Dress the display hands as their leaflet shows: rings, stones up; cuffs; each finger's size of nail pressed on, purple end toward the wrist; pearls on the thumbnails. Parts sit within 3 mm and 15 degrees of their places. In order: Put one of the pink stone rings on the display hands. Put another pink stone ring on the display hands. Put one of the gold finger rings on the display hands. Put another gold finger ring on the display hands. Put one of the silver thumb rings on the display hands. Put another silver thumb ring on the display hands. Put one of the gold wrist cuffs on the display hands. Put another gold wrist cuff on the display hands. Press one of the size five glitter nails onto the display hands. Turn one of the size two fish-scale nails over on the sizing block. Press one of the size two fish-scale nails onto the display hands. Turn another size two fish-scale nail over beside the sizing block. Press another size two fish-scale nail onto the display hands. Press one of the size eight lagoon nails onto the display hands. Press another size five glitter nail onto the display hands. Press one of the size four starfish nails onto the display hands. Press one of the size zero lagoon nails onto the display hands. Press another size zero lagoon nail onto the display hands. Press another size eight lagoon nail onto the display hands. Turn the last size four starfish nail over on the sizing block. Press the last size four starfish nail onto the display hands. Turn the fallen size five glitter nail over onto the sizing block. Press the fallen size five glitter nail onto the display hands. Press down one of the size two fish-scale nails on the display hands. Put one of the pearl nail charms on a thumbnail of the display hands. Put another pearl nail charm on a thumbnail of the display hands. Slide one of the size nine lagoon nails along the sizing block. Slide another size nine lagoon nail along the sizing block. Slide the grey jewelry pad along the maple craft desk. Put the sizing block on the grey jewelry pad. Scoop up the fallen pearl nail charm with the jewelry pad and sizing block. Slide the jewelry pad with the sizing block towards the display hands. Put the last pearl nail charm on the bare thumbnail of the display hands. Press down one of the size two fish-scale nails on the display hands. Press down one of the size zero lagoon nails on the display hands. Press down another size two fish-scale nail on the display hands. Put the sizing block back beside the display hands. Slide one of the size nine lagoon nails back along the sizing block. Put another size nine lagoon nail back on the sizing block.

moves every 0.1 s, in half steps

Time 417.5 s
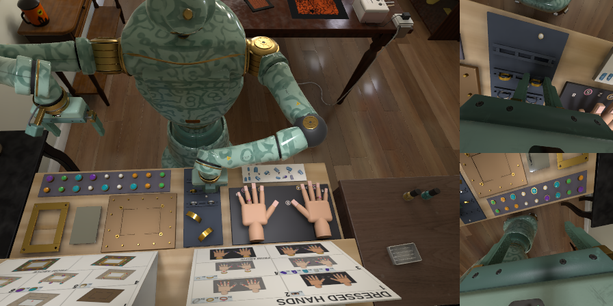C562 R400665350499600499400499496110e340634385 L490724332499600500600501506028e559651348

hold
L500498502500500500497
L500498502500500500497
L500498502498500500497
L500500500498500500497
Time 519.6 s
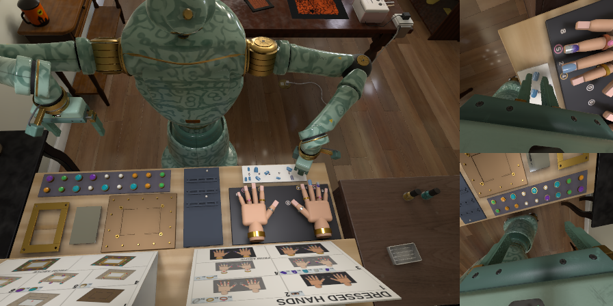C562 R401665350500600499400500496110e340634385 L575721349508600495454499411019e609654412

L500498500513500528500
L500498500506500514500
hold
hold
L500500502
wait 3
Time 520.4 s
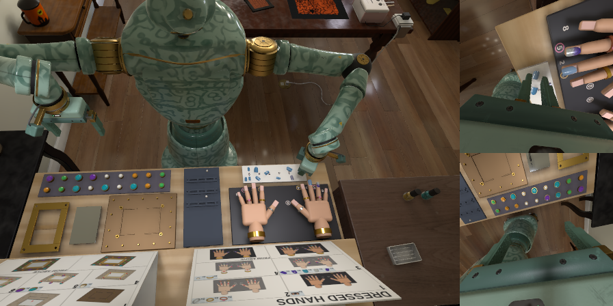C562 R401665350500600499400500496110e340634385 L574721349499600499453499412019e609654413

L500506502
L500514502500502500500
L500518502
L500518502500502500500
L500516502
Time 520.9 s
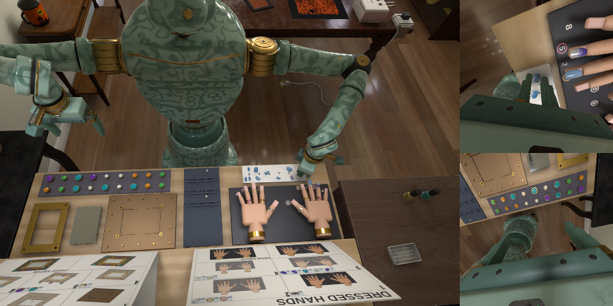C562 R401665350500600499400500496110e340634385 L575725349499600500452499412019e609655412

L500512500
hold
hold
hold
L500502500500500500493
hold
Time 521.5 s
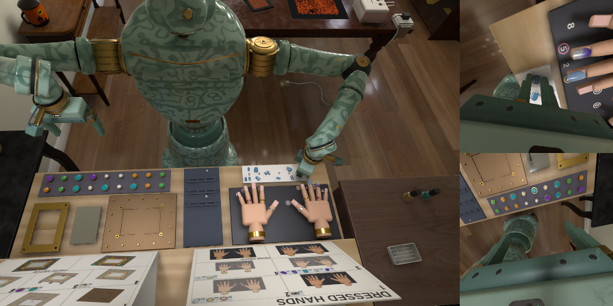C562 R401665350500600499400500496110e340634385 L574726349499600499452499412018e609655412

hold
hold
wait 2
L500488500
L500470500500502500500
L494446498500516500500
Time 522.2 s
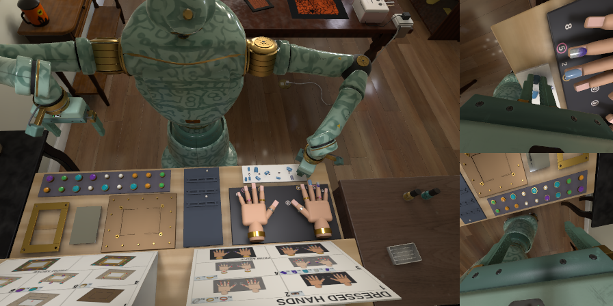C562 R401665350500600499400500496110e340634385 L575723349499600499451499413013e609654412

L482432497500534500500
L458442485500546500500
L433462474500550500500
L419482468500550500500e484470422
L415496470500546500500e476472417
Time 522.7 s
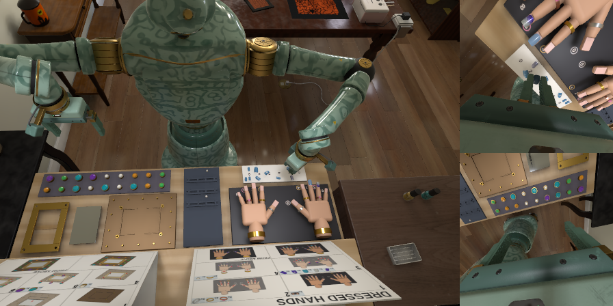C562 R401665350500600499400499496110e340634385 L561711344499600499421499439013e607650401

L415498470500544500500
L415500470500542502500
L415502468500542502500
L417502470500542502500
L427502474500538500500
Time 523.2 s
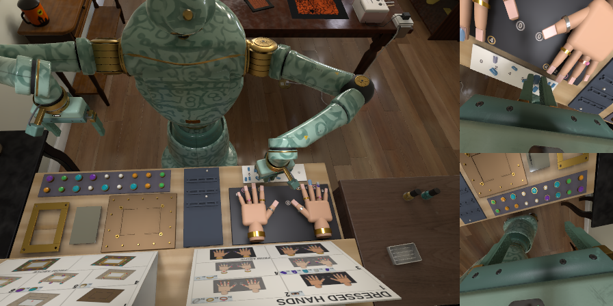C562 R401665350499600499400499496110e341634385 L538711336500600500403500476013e596646378

L439500480498530500500
L458500487498520502500
L476500493500512502500
L490500496
hold
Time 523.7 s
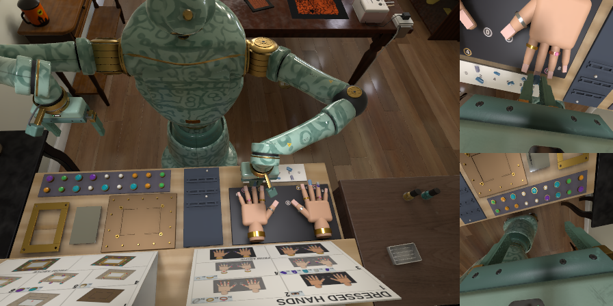C562 R401665350500600499400500496110e341634385 L528711332500600500400500493013e590646369

hold
hold
hold
L498508502
L498516502
L500516500
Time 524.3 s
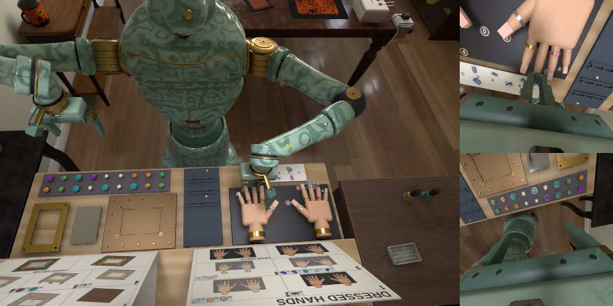C562 R401665350500600499400500496110e340634385 L528714333499600500400499493013e590647369

L502512500
L500506502
L500502502498500500504
hold
hold
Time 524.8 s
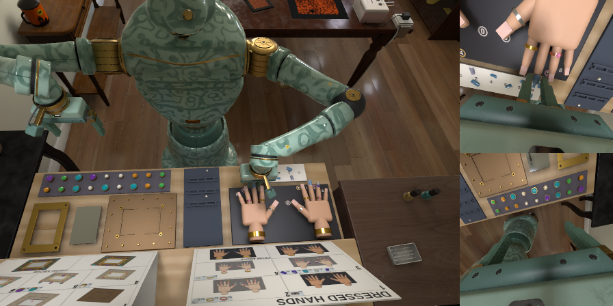C562 R401665350500600499400500496110e340634385 L528715333499600500400499493017e590648369

hold
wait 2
L500494500
L500488500
L500488500
L500490502
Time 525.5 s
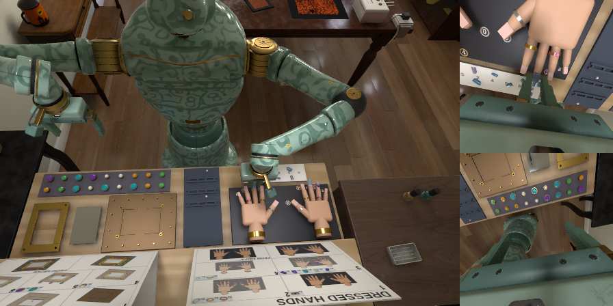C562 R401665350500600499400500496110e340634385 L528713332499600500400499493017e590647369

hold
hold
L500498500500500500482
hold
hold
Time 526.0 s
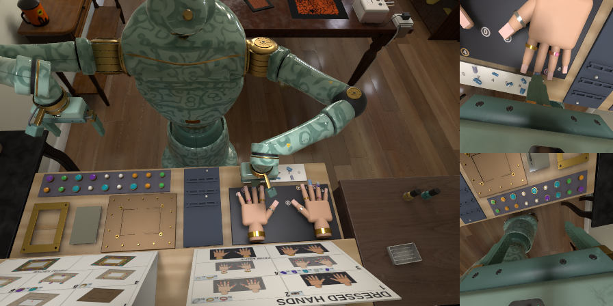C562 R401665350500600499400500496110e340634385 L528713332499600500400499493000e590647370

hold
hold
L500502502
L500506502
L500508500
L500506500
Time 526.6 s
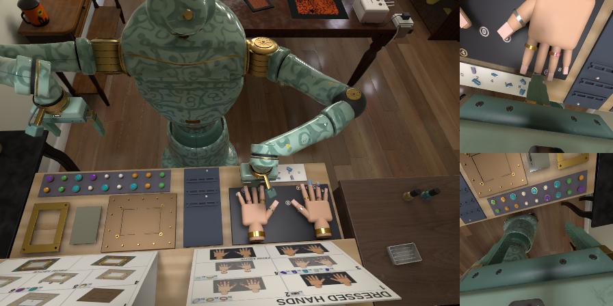C562 R401665350500600499400500496110e340634385 L528714333499600500400499493000e590647369

hold
hold
hold
hold
hold
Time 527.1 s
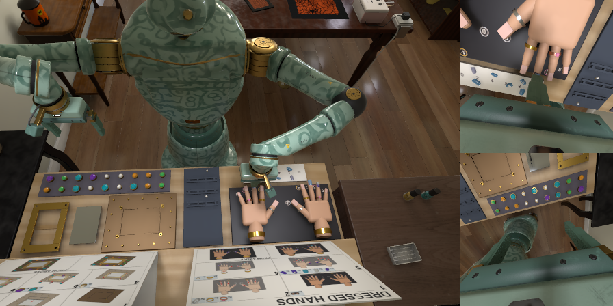C562 R401665350500600499400500496110e340634385 L528714333499600500400499493000e590647369

hold
hold
hold
hold
hold
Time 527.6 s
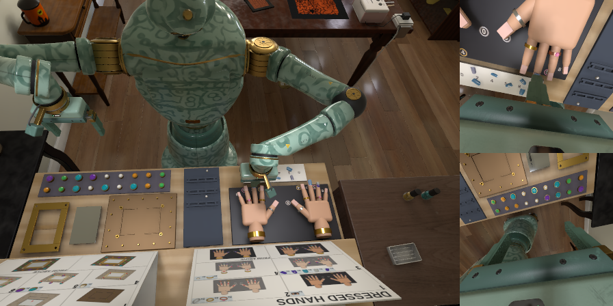C562 R401665350500600499400500496110e340634385 L528714333499600500400499493000e590647369

hold
L502492502500498500500
L506482504500494500514
L520480509500474500500
L538484517500452500500e525482535
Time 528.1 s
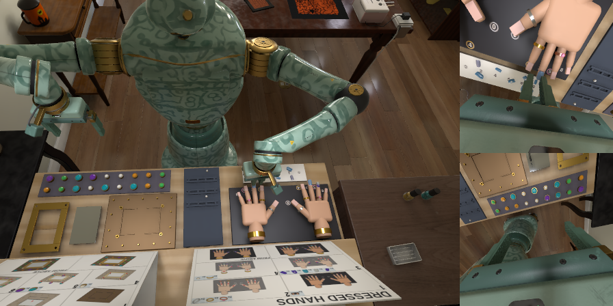C562 R400665350500600499400500496110e340634385 L531711334499600500402499479014e591646372

L553492525500436500500
L559498528500426500500
L563502530502422500500
L563504528502420500500
L555514526500426500500
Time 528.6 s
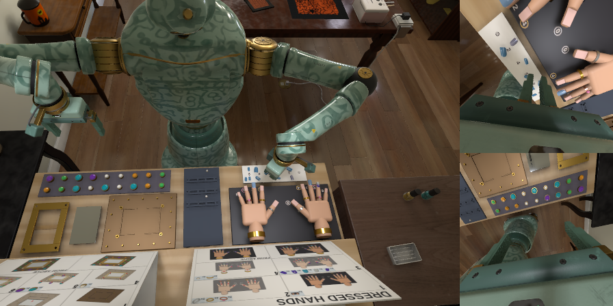C562 R401665350500600499400500496110e340634385 L547711341499600499440499420014e601645387

L545526523500434498500
L528536515502448498500
L514540508502464500500
L506532504500480500500
L504520502500490500500
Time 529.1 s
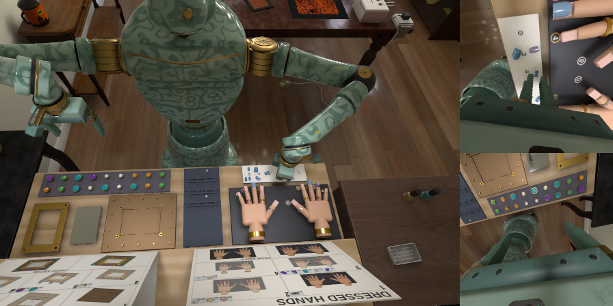C562 R401665350500600499400500496110e340634385 L553720344499600500473499404014e604649393

L502508502
L500502502500498500500
hold
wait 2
L498506500
L498512500
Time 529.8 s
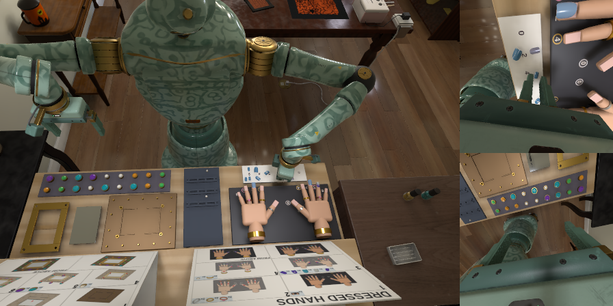C562 R401665350500600499400500496110e340634385 L553721344499600500475500403014e604650393

L500518500
L500520500
L500516500
L500510502
hold
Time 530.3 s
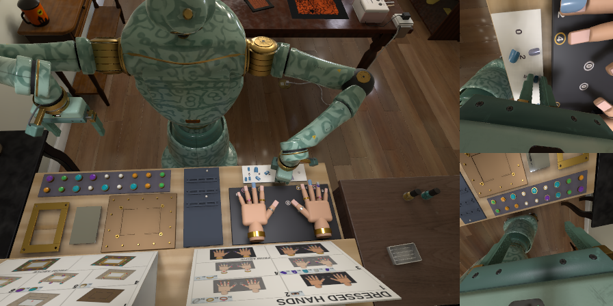C562 R401665350500600499400500496110e340634385 L553726344499600500475500403014e604651392

hold
L500500500500500500494
hold
hold
hold
hold
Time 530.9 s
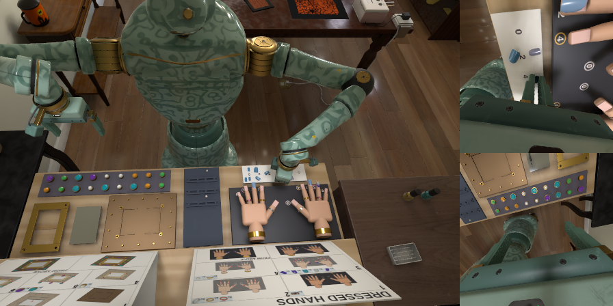C562 R401665350500600499400500496110e340634385 L553726344499600500475500403008e604651392

hold
hold
hold
L500488500e500490500
L500472500500504500500
L504452500500520500500
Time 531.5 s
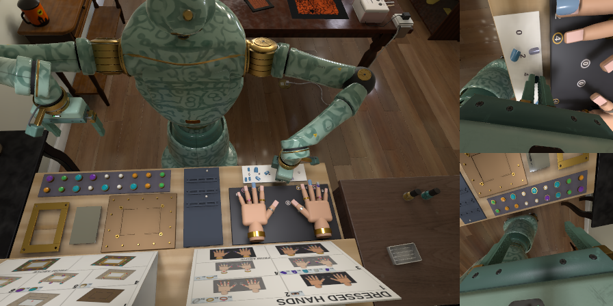C562 R401665350500600499400500496110e340634385 L553722344499600500472500404008e604650393

L512440498500542500500
L528442489500562500500
L545454481500576500500
L563476476500580500500
L575496472500578500500
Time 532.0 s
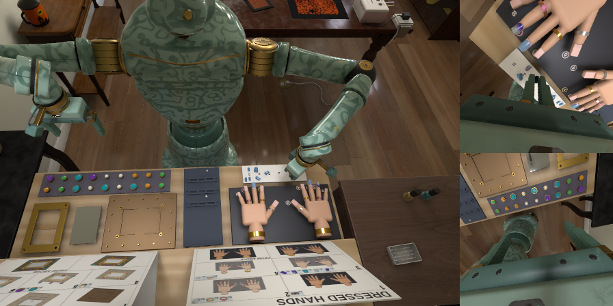C562 R401665350500600499400500496110e340634385 L565711339499600500420499440008e606649399

L579502470500578498500
L581502470498578498500
L577502470498574500500e502498506
L571504472500570500500
L559502476500558498500
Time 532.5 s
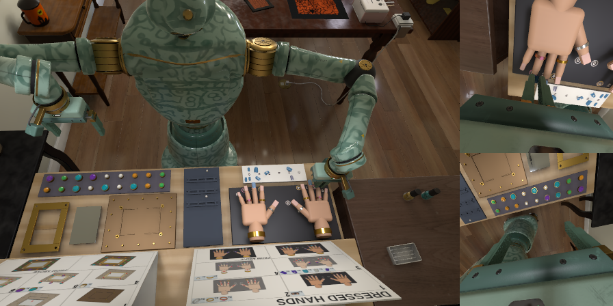C562 R401665350500600499400500496110e340634385 L585711331498600500400498505008e606650401

L548502483498546498500
L532500489498532498500
L518498493500518498500
L508498496500508500500
hold
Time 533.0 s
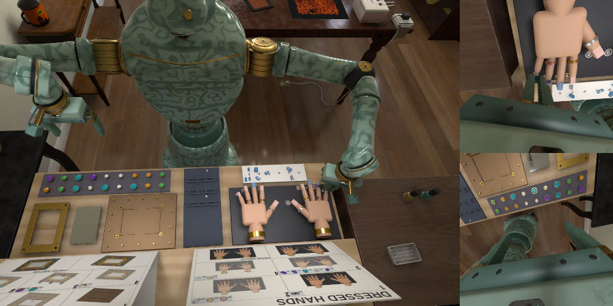C562 R401665350500600499400500496110e340634385 L592711328499600500403499526008e606651400

hold
L500500502
hold
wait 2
L500508502
L500516502
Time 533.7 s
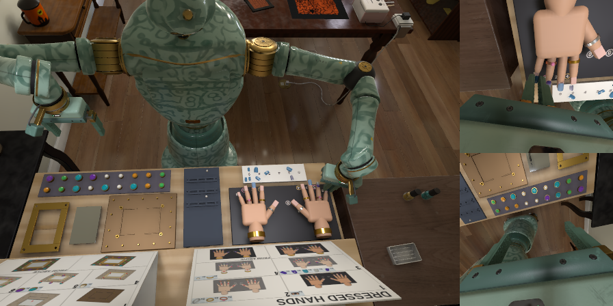C562 R401665350500600499400500496110e340634385 L592713329499600499403499526008e606651400

L500518502
L500512500
L500506500
L500502502500500500504
hold
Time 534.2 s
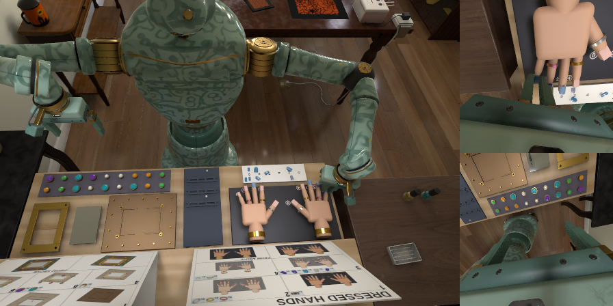C562 R401665350500600499400500496110e340634385 L592715329499600500403499526012e606651399

hold
hold
L500498500
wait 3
L500494502
L500490502
L500490500
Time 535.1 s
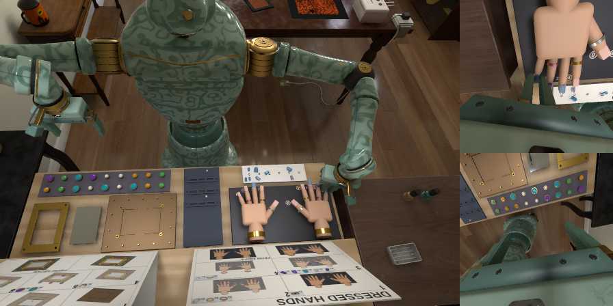C562 R401665350500600499400500496110e340634385 L592714329499600499403499526012e606651400

L500492500
hold
hold
L500498502498500500487
hold
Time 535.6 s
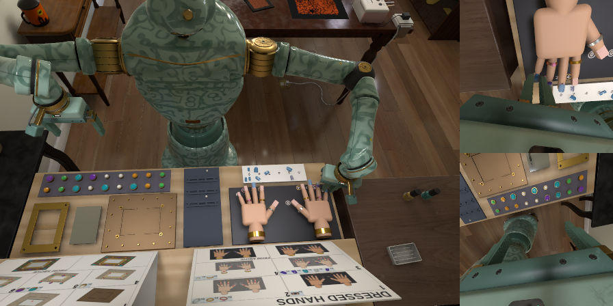C562 R401665350500600499400500496110e340634385 L592713329499600499403499526011e606651400

hold
hold
hold
L500502500
L500506500
L500506500
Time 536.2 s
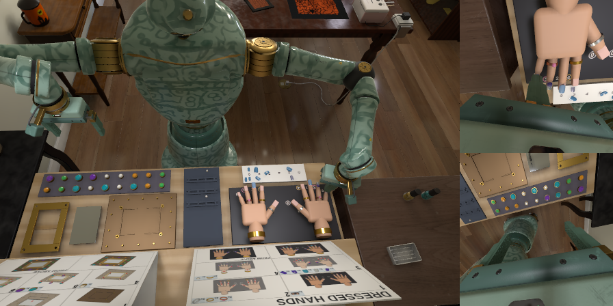C562 R401665350500600499400500496110e340634385 L592714329499600499403499526000e606651400

L500506502
hold
hold
hold
hold
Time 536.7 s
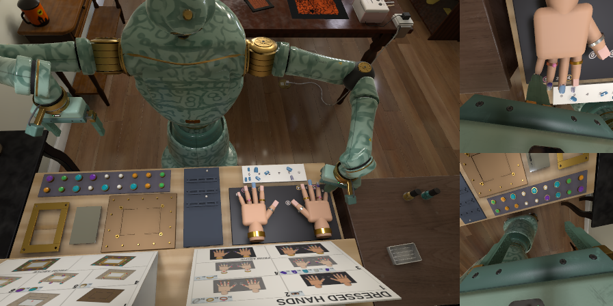C562 R401665350500600499400500496110e340634385 L592714329499600498403499526000e606652400

hold
L498492502
L494482504502498500517
L474478517500488500500
L449480531500478500500
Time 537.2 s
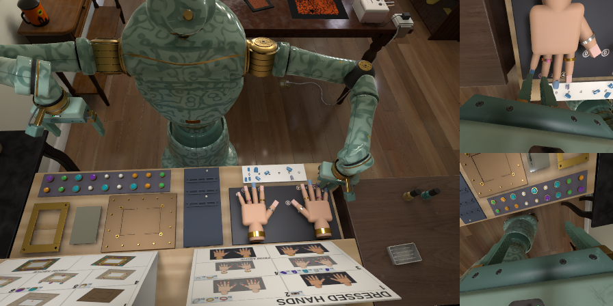C562 R401665350500600499400500496110e340634385 L588711331499600499402499520017e607651401

L429490544500470500500
L419500550500466500500
L421510550502466500500
L429518544502468500500
L451534529500474502500
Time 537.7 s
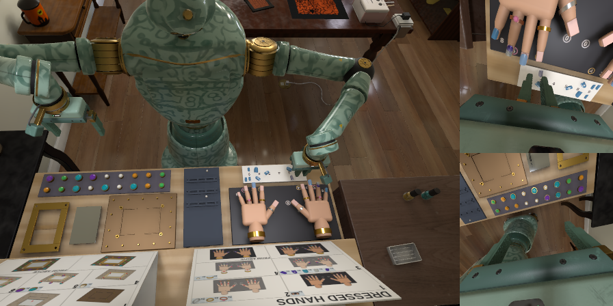C562 R401665350500600499400500496110e340634385 L568713343500600499400500490017e607652404

L474544517500484502500
L490538508502490502500
L496524504
L498510502500498500500
hold
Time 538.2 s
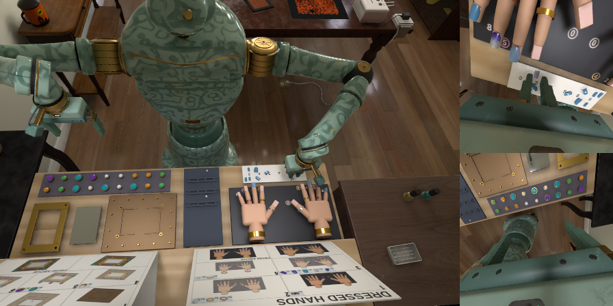C562 R401665350500600499400500496110e340634385 L566721345499600500401499483017e607653403

hold
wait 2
L500506500
L500514498e500496496
L500518498e498496492
L500518500500498500500
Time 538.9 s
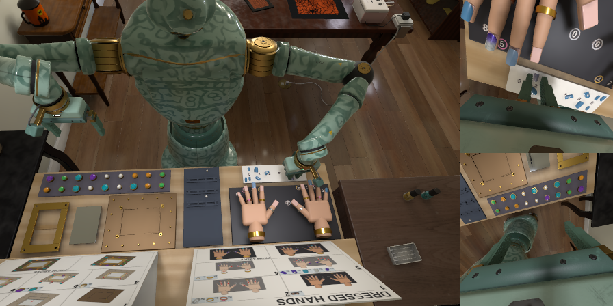C562 R401665350500600499400500496110e340634385 L566724344499600500401499483017e607653402

L500516500
L500510500
L500504502
hold
L500500502
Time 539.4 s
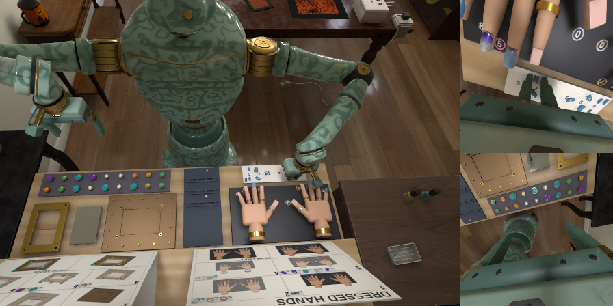C562 R401665350500600499400500496110e340634385 L566726344499600500402499482017e607653402

L500500500500500500493
hold
hold
L500500500500500500497
hold
hold
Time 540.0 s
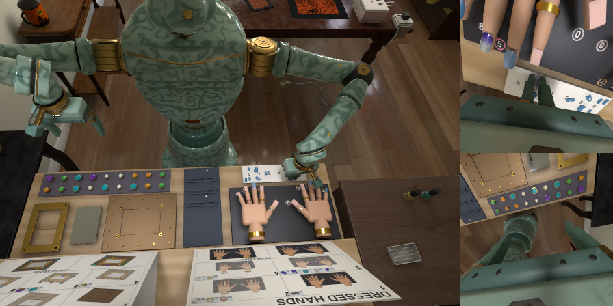C562 R401665350500600499400500496110e340634385 L566726344499600500402499482009e607653402

L500500502500500500495
hold
L500500502500500500508
hold
hold
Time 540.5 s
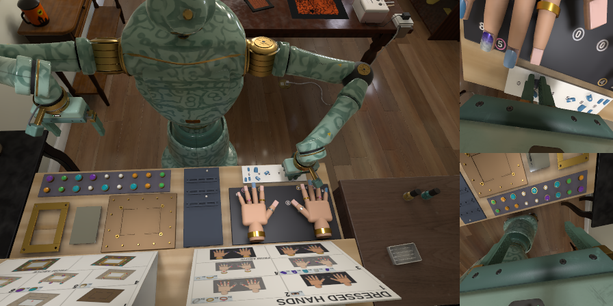C562 R401665350500600499400500496110e340634385 L566726344499600500402499482010e607653402

L500500500500500500497
hold
hold
hold
hold
